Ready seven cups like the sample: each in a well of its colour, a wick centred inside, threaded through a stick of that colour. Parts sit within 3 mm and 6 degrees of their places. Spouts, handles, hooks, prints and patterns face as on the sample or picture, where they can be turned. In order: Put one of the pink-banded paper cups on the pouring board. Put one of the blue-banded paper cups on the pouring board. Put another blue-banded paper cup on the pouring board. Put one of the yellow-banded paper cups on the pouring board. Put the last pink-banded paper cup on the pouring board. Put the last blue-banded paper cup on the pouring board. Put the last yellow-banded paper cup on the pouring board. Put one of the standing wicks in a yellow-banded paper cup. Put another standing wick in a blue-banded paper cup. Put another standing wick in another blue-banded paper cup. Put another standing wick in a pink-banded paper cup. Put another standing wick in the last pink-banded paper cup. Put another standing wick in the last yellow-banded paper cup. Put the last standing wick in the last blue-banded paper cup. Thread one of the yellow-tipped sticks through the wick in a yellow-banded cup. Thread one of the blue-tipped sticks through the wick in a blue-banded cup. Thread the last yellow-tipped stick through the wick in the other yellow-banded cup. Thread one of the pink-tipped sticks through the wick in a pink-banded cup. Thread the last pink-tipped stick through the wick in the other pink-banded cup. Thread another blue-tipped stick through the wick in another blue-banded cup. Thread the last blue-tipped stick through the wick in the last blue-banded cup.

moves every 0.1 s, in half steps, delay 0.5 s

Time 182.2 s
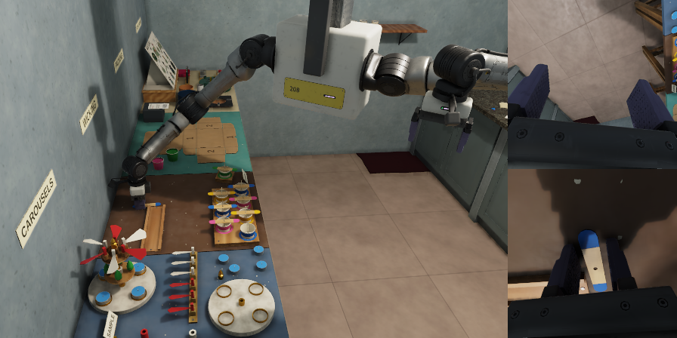C531 R391748584500600500481500598033e443661632 L607605461500600500412500547094e679575494

hold
hold
hold
hold
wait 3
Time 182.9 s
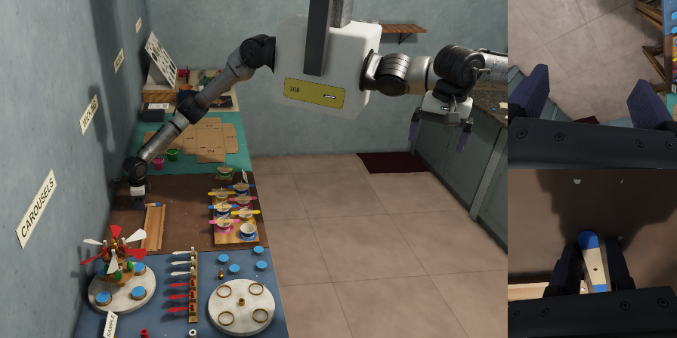C531 R391748584500600500481500598022e443661632 L607605461500600500412500547094e679575494

R500480500
R502456500
R506426499
R517406494500502500500
R539404482
R561416472500502498500e488462540
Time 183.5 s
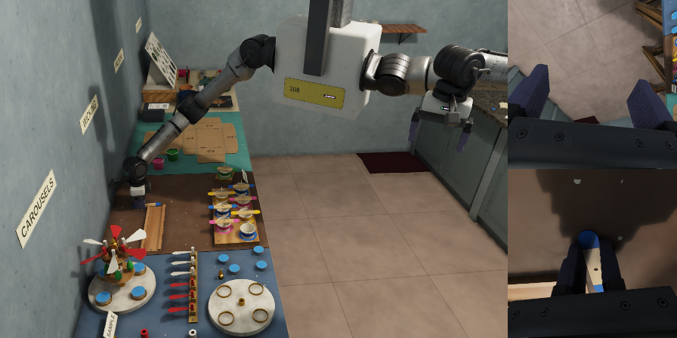C531 R392747583500600500481500598019e443660633 L607605461500600500412500547094e679575494

R583444462500502498500
R596468457501502498500
R606488453501502498500
R608496452500502498500
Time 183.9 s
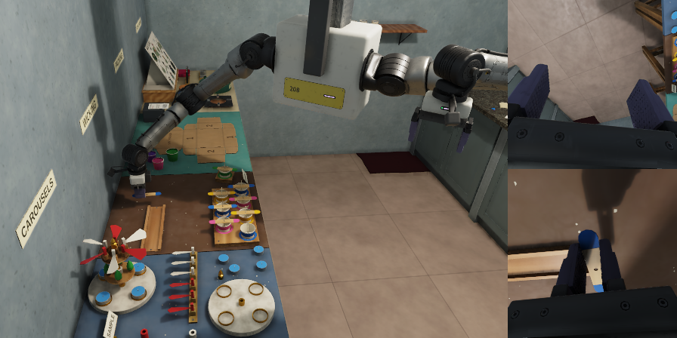C531 R395729582499600500481500598019e440652643 L607605461500600500412500547094e679575494

R606500453
R606500453500502500500
R606500453500504500500
R606500453
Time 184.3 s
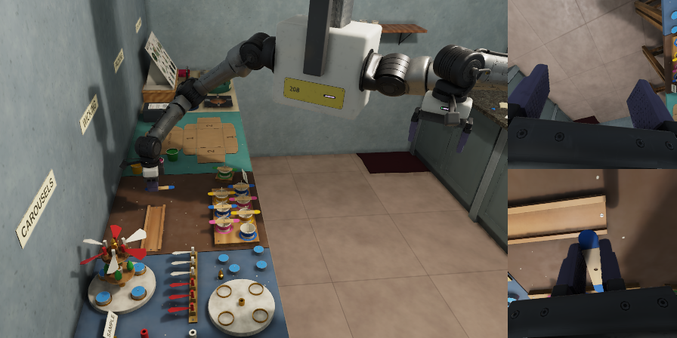C531 R414721573500600501483499598019e441651647 L607605461500600500412500547094e679575494

R604502453
R604502453
R605500451500502498500
R606500453
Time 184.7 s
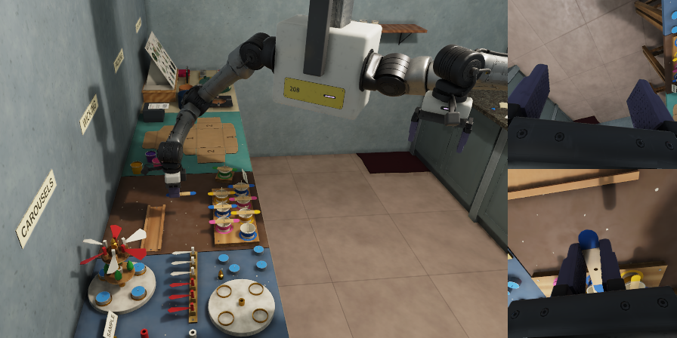C531 R439720562500600500485500599019e447660643 L607605461500600500412500547094e679575494

R604500453500502500500
R604500453500502500500
R604502453e554538445
R602506454e554534445
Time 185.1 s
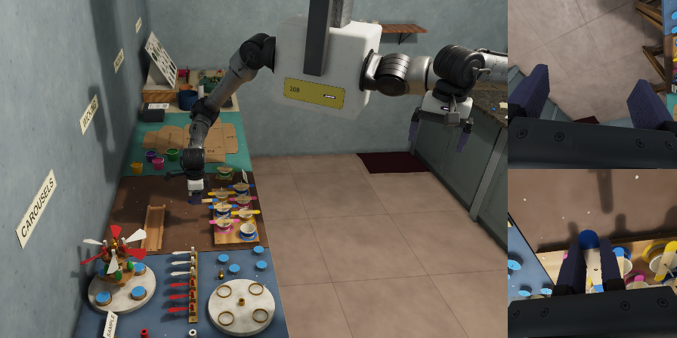C531 R458720554500600500486500599019e456670635 L607605461500600500412500547094e679575494

R587514461500502500500e552528452
R569520470e544520464
R539524484
R513524495
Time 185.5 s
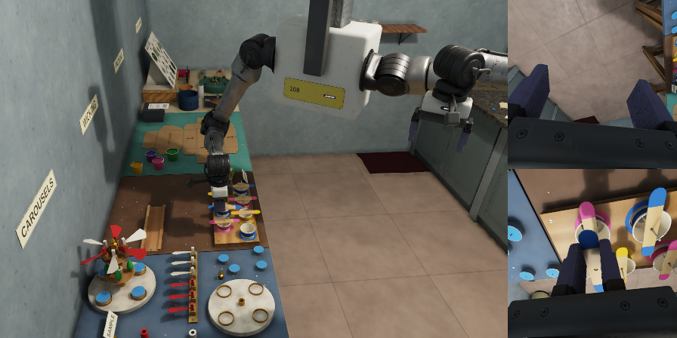C531 R480721544500600500487500599019e468679624 L607605461500600500412500547094e679575494

R500516500
hold
hold
hold
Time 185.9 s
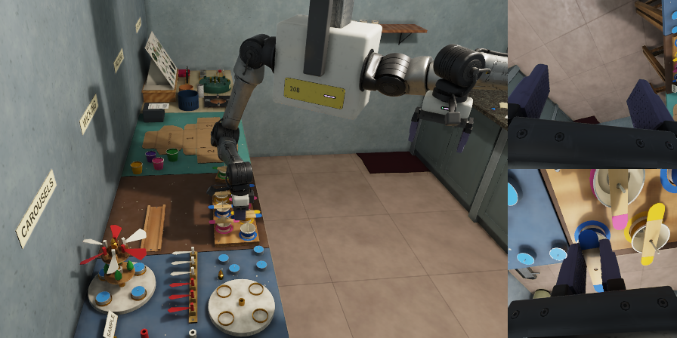C531 R494724537500600500488500599019e476684617 L607605461500600500412500547094e679575494

R498504500
R500510500
R500514500
R500516500
R500524500
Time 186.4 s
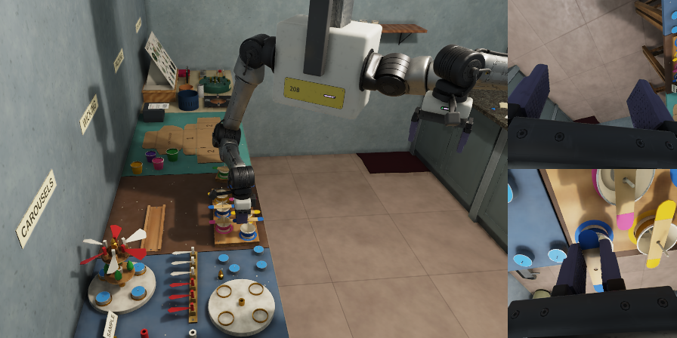C531 R494726537500600500488500599019e477684617 L607605461500600500412500547094e679575494

R500530500
R502528500
R500520498500500500510
R500512498500500500508
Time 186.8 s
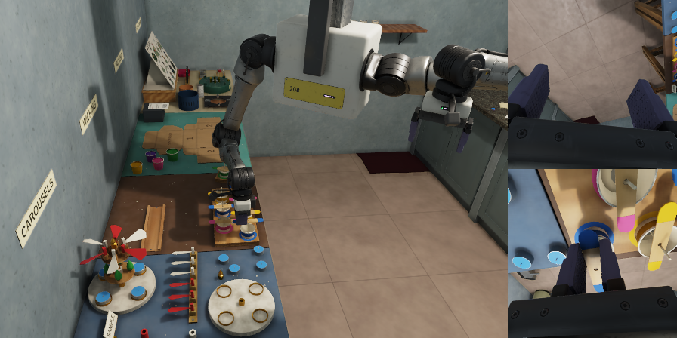C531 R494728537500600500488500599019e477684617 L607605461500600500412500547094e679575494

hold
hold
hold
hold
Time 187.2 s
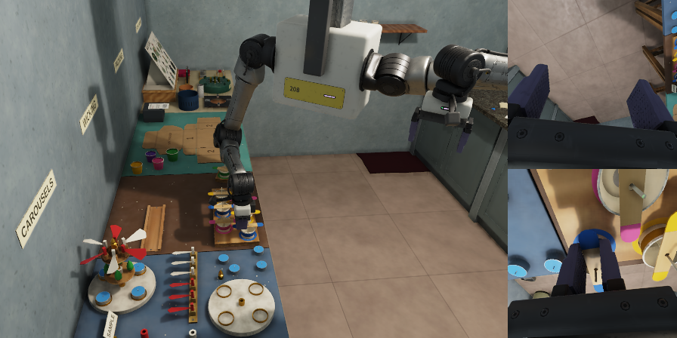C531 R495734537500600500488500599019e478684617 L607605461500600500412500547094e679575494

hold
hold
R500484500
R500464500
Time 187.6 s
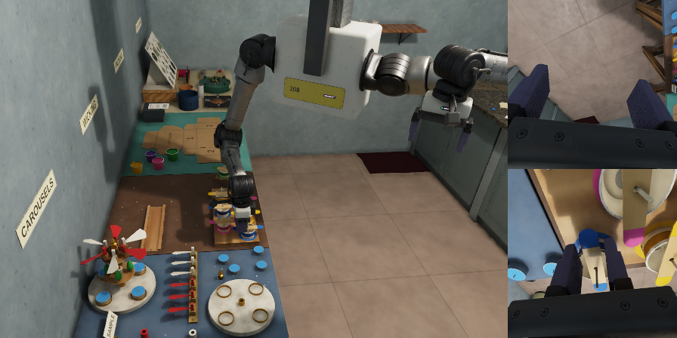C531 R494735537500600500488500599027e479684617 L607605461500600500412500547094e679575494

R500438500
R500420500500500500540e486496493
R498410500500502500540e484496487
R498410500500502500540e487498483
R500430500500500500540
R502452500502500500540
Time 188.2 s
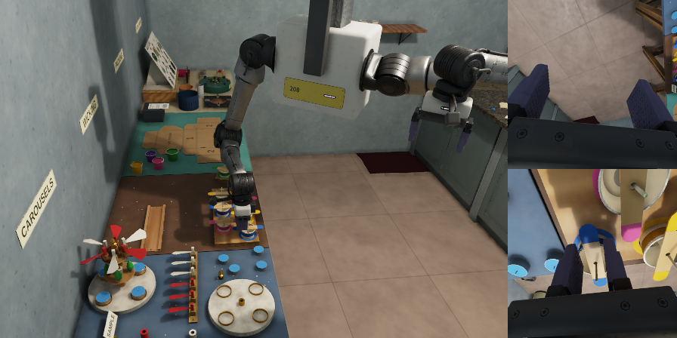C531 R494730537500600500488500599027e478684617 L607605461500600500412500547094e679575494

R502476500502500500540
R500492500500500500540
hold
hold
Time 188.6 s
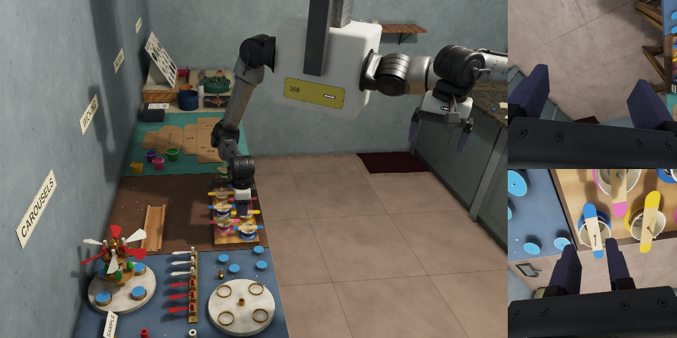C531 R494712537500600500489500599040e475684614 L607605461500600500412500547094e679576494

hold
hold
hold
hold
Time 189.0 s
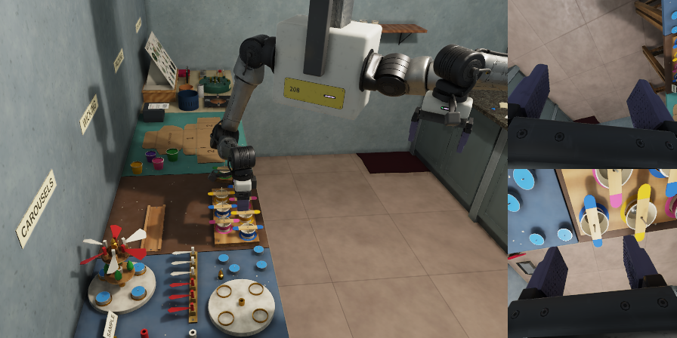C531 R494707537500600500489500599076e475684613 L607605461500600500412500547094e679576494

hold
hold
hold
hold
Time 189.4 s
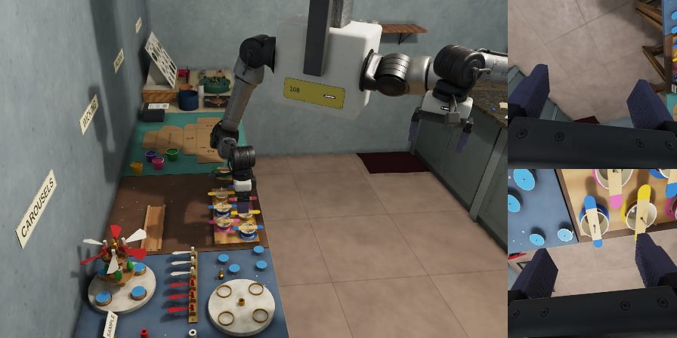C531 R494707537500600500489500599094e475684613 L607605461500600500412500547094e679576494

hold
hold
hold
hold
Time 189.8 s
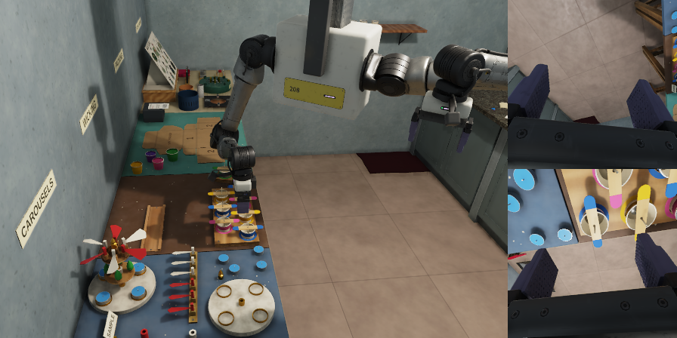C531 R494707537500600500489500599094e475684613 L607605461500600500412500547094e679576494

hold
hold
hold
hold
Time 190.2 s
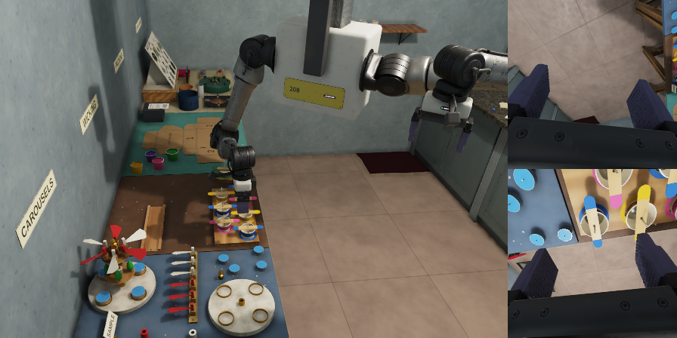C531 R494707537500600500489500599094e475684613 L607605461500600500412500547094e679576494

done
